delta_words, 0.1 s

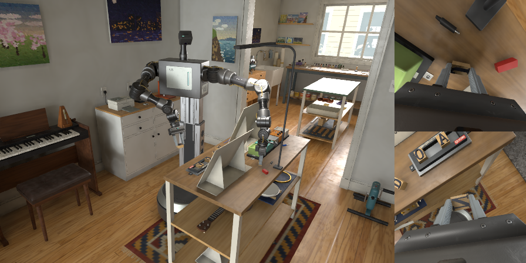R -113 793 1715, 26 88 -40, -84 0 -54, 41. L 445 863 1593, -2 100 0, -20 -1 -98, 41. Base. Camera 893, 1 38 93, 100 -1 0

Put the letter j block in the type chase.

R right 0 close 10 L left 1 up 29 away 3 tipleft 1 close 10 B500500500
